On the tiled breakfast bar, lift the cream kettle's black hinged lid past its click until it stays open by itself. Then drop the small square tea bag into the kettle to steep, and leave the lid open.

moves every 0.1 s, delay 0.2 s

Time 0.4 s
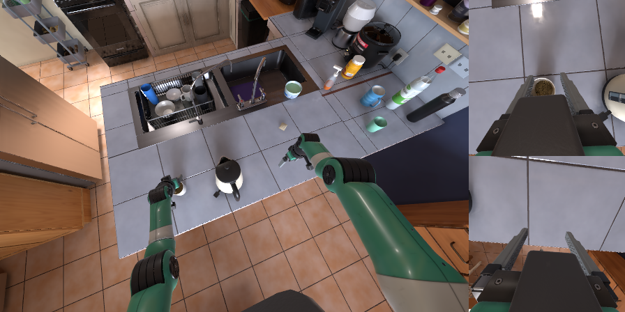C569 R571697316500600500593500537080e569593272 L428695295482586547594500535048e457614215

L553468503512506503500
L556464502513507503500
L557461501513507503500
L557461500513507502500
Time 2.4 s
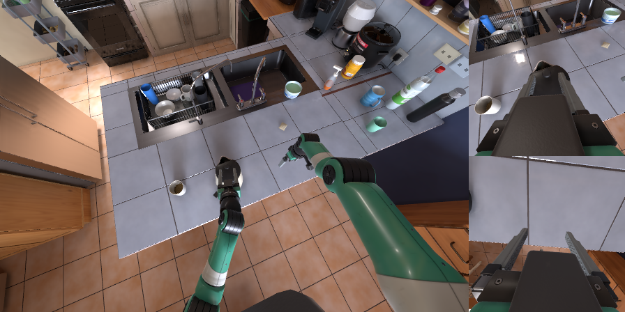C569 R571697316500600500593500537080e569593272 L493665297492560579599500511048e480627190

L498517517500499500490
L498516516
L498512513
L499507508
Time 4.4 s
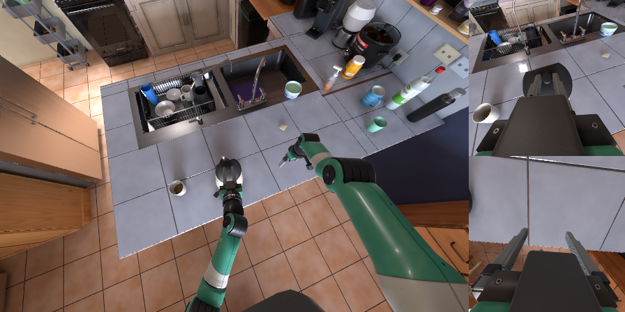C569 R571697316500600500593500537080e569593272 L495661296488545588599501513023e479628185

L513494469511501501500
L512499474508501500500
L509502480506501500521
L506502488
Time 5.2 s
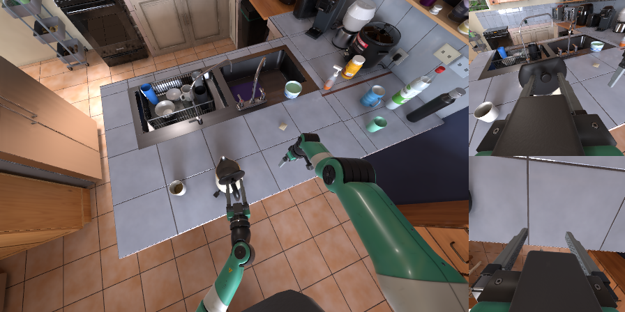C569 R571697316500600500593500537080e569593272 L501658283488529595599500512044e475630174

L500500500
hold
hold
hold
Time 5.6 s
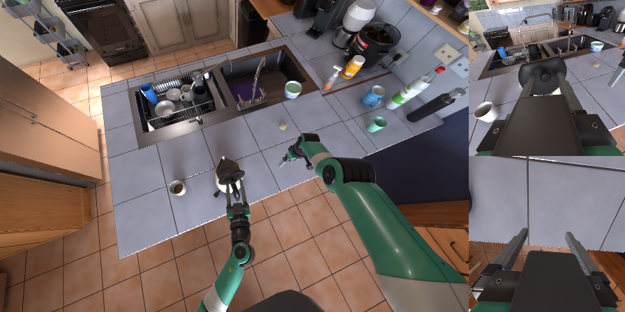C569 R571697316500600500593500537080e569593272 L501658283489529595599500512044e475630174

R506499510504504500500 L503497487
R512498520509509500500 L504493474501501500500
R518497528512513500500 L502488460500501500500
R519497531513514499500e508516489 L494483459499501499500
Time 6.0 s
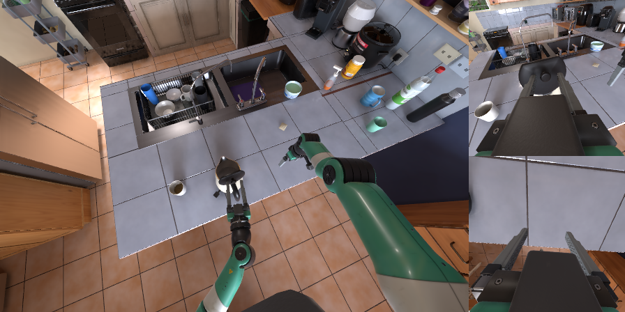C569 R572697317500600502594499535080e569593272 L501658281489529595599500512044e475630174

R519495531514514499500e506531478 L476482476497499499500
R519494528514514499496e504534474 L458483497496497500500
R519491526515514499500e503532473 L446484515496496500500
R520488525516514500493 L442485521497495500500
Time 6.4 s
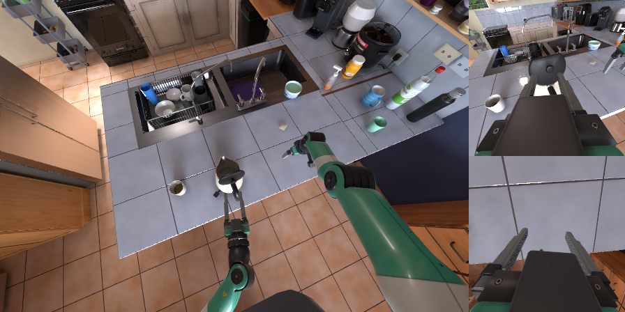C569 R579695328502598519598494517080e572601267 L496652271489532594599500512044e467630163

R520485522517515500500 L441484522498496500500
R520482520517515499500 L441484522498496500500
R519480517517515499500 L440484521497496499500
R519478515518515499500 L440484521496496499500
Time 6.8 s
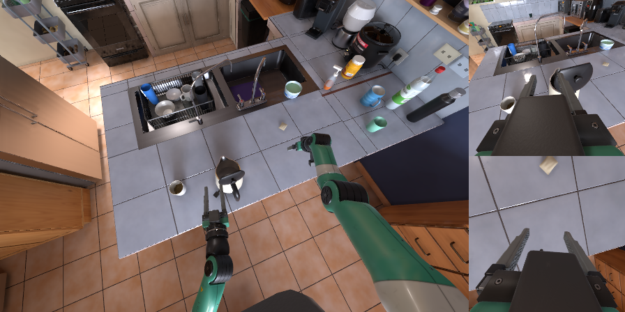C569 R585692335506594533600493501073e573607261 L479648277485535592599500516044e470630161

R519477513518515499500 L442485519496496499500
R519476511518515500497 L446485518496497500500
R518476510517514500500 L453487516497497500500
R518476509516513500500 L460490513
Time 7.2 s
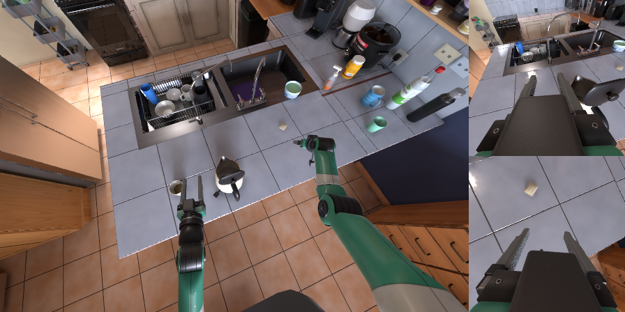C569 R592683340516584551598494480072e573616251 L457642284482540590598500520044e473630169

R516479508515512499500 L473494508
R514482507513510500500 L486497504499499500500
R509488504
R505494502504503500500
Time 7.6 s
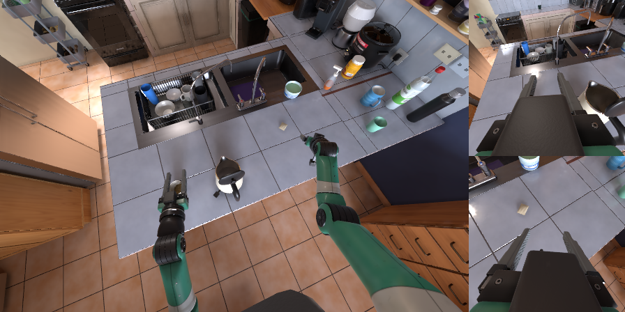C569 R597677343523576561594498467070e573619247 L447640288481541589598500521044e472630175

hold
hold
hold
B501500500
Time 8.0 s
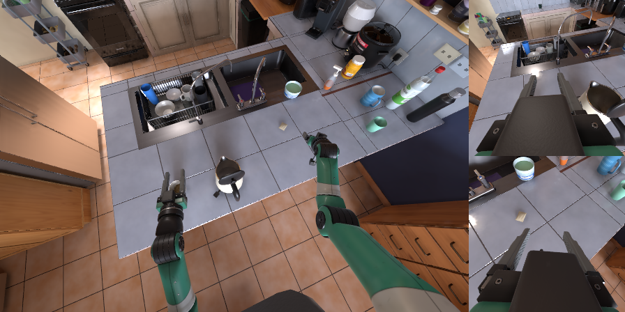C569 R599674344525572564593500463070e572620245 L447640288480542589598500522044e472630176

B508500500
B520499500
B535498500
B548498500
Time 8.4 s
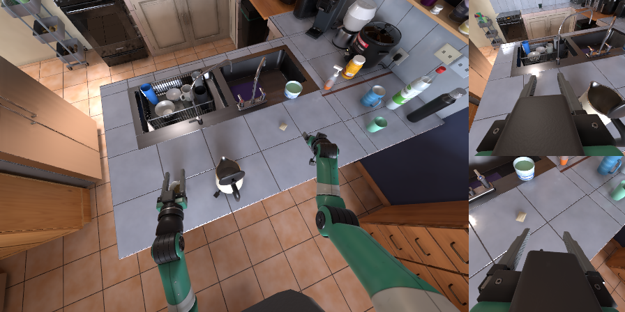C569 R600675344526572564593500463070e573620245 L448640288480542589598500522044e472631176

B557498500
B562498500
B562497500
B558498500
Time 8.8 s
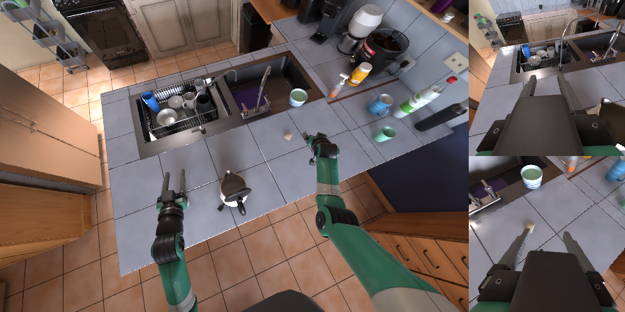C569 R597675346526572564593500463070e571621245 L445640291480542589598500521044e470631176

B550498500
B539498500
B526499500
hold
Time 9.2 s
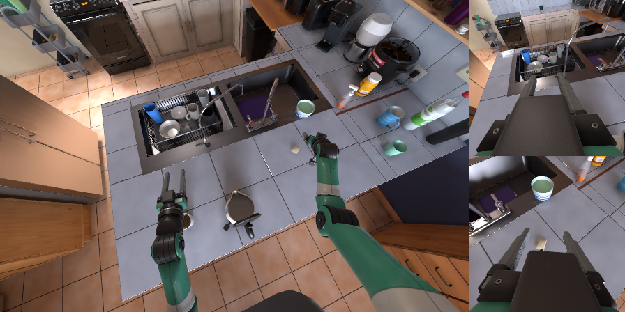C568 R597672352525572565593500463070e570617253 L445637296480542589598500522044e470627184

hold
hold
hold
hold
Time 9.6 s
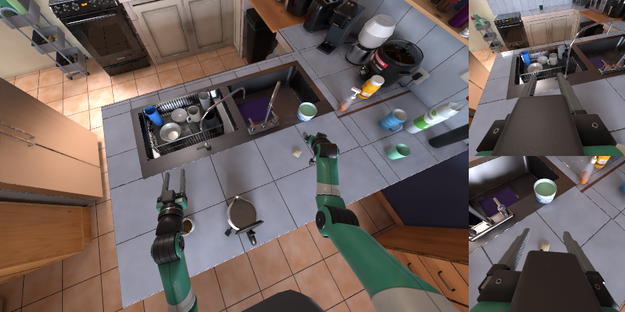C569 R595675344525572564593500463070e569620245 L443640288480542588598500522044e468630176

hold
R500501500 L500502500
R500506500e500506500 L500506500e500506500
R500513500e500513500 L500513500e500513500
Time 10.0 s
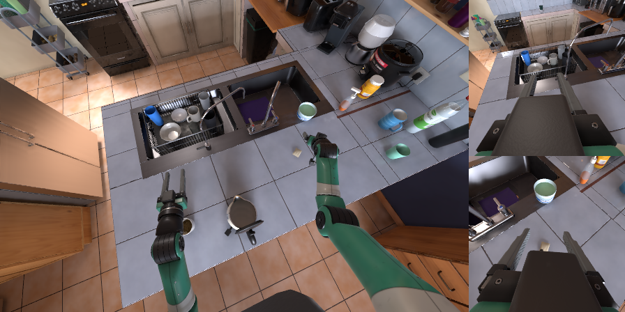C569 R595675344525572564593500463070e569620245 L443640288480542588598500522044e468630176

R500522500e500521500 L500521500e500521500
R500528500e500525501 L500528500e500525499
R500531500e500526501 L500532500e500527499
R500530500e500527501 L500531500e500527499
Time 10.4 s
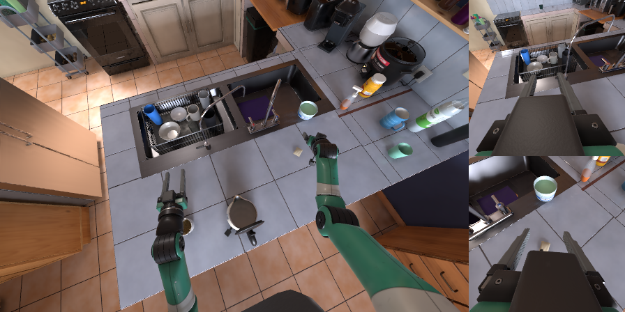C569 R599671346525572565593500464070e574615247 L447636289479542588597500523044e473625177

R500530500e500527501 L500529500e500527499
R500528500e500527500 L500528500e500527500
R500526500e500527500 L500526500e500527500
R500525500e500527500 L500526500e500527500
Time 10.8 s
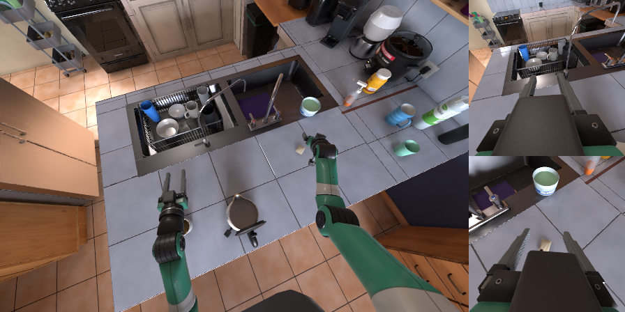C569 R598678345525572564593500463070e572620246 L446643289480542589598500522044e471630176

R500526500e500527500 L500525500e500527500
R500527500e500527500 L500527500e500527500
R500528500e500527500 L500527500e500527500
R500527500e500527500 L500526500e500527500
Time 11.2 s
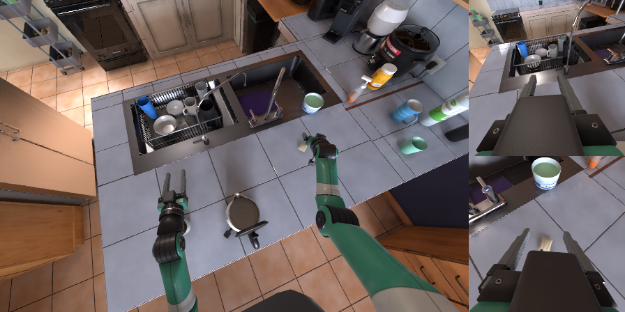C569 R598681341525572564593500463070e572625243 L446646285480542588598500522044e471635173

R500526500e500527500 L500526500e500527500
R500525500e500527500 L500525500e500527501
R500521500e500528499 L500521500e500527502
R500514500e500521499 L500514500e500521502
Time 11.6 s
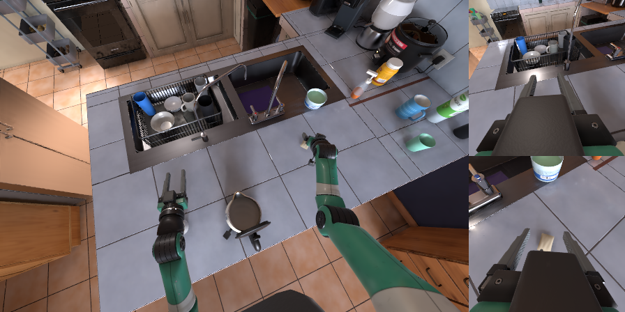C569 R597678345525572565593500464070e571620246 L445643287479542588597500523044e472631175

R500507500
hold
hold
hold
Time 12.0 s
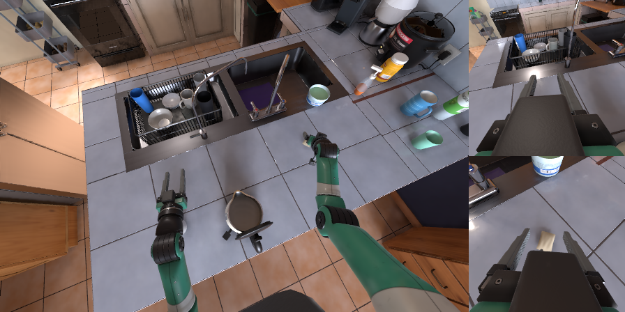C568 R595674347525572565593500464070e569619248 L443639290480542588597500522044e469630178

hold
R502514500500500500503 L500501500
R503526500
R503532500
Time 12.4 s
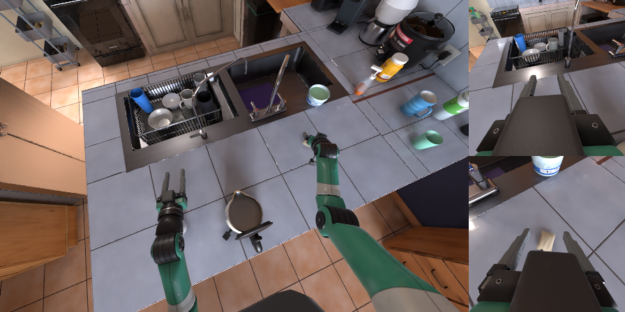C568 R595674347525572565593500464070e569619248 L443639290480542588597500522044e469630178

R502529500
R501521499
R500514499500500500460
R500508499500500500460
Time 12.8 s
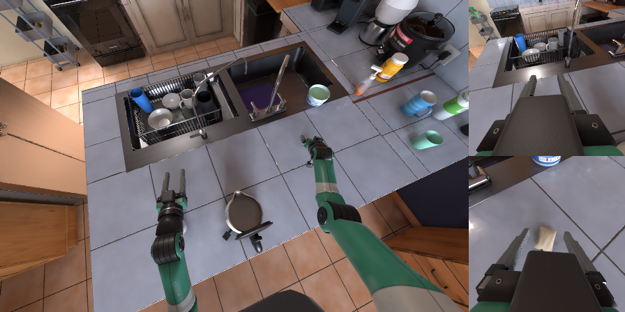C568 R596685347525572565593500464073e570617251 L443639290480542588597500522044e469630178

R500504500500500500460
R500502501500500500460
R500501500500500500460
R500501500500500500466
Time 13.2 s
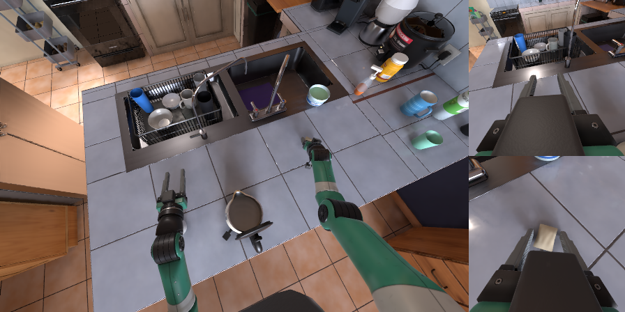C568 R596687347525572565593500464049e570617252 L443639290480542588597500522044e469630178

hold
hold
hold
hold
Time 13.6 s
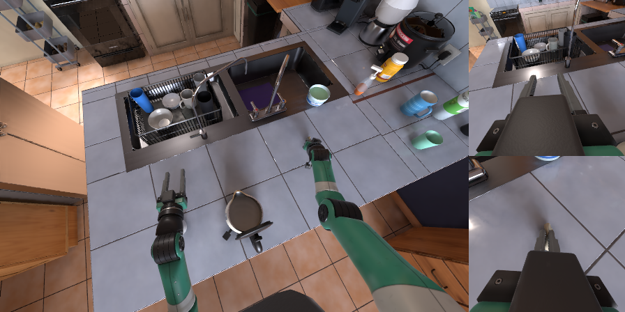C568 R596687347525572565593500464006e570617252 L443639290480542588597500522044e469630178

hold
hold
R500499500
R500493500
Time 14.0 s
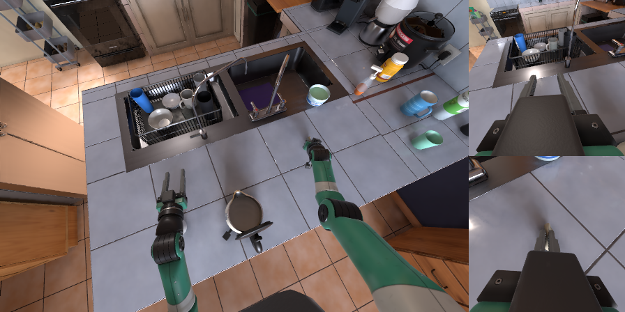C568 R596687347525572565593500464006e570617252 L443639290480542588597500522044e469630178

R500484500
R500470500
R500462500
R500469500
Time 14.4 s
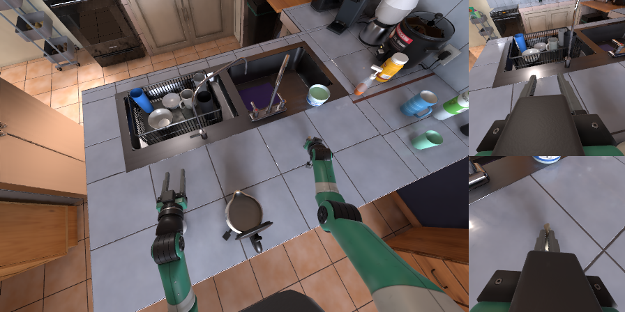C568 R596684347525572565593500464006e570617251 L443639290480542588597500522044e469630178

R500482500
hold
hold
hold
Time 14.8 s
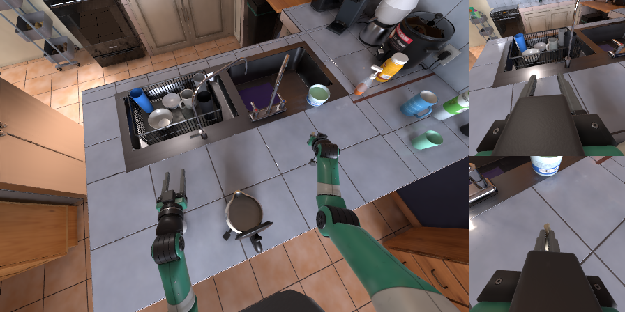C568 R596674347525572565593500464006e569619248 L443639290480542588597500522044e469630178

hold
hold
hold
hold
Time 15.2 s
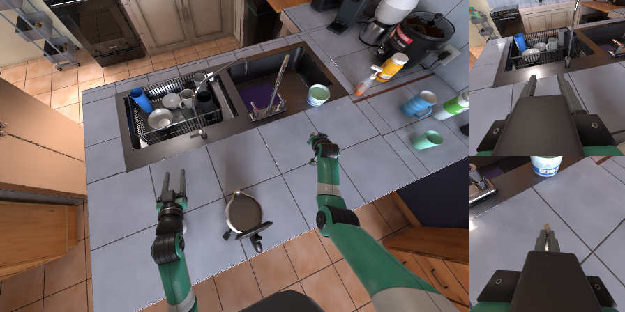C568 R596674347525572565593500464006e569619248 L443639290480542588597500522044e469630178

hold
hold
hold
hold
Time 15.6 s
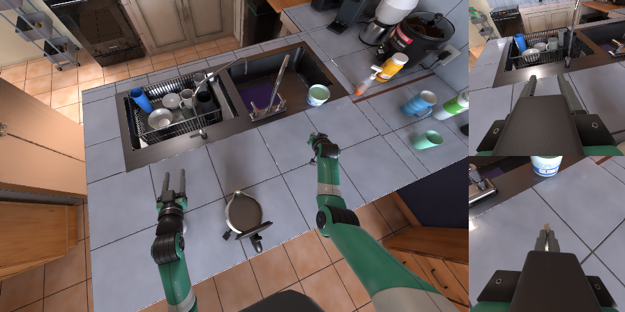C568 R596674347525572565593500464006e569619248 L443639290480542588597500522044e469630178

hold
hold
hold
hold
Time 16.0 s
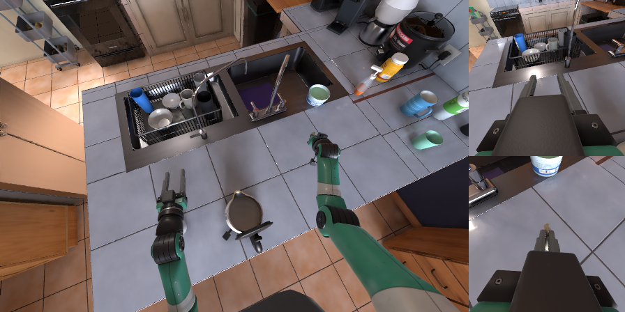C568 R596674347525572565593500464006e569619248 L443639290480542588597500522044e469630178

hold
hold
hold
hold
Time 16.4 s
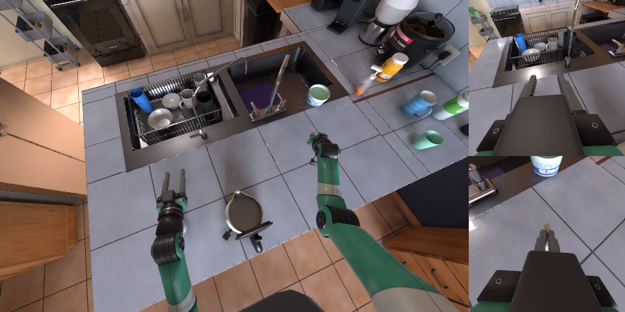C568 R596674347525572565593500464006e569619248 L443639290480542588597500522044e469630178

hold
hold
hold
hold
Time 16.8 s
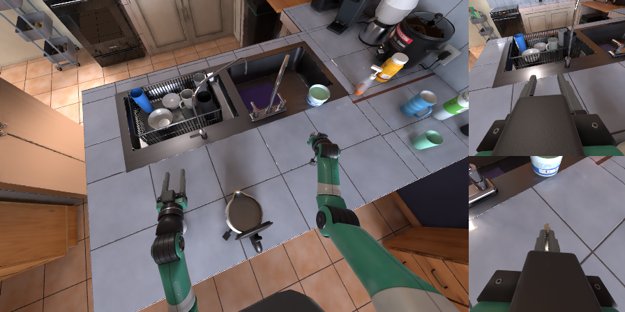C568 R596674347525572565593500464006e569619248 L443639290480542588597500522044e469630178

hold
hold
hold
hold
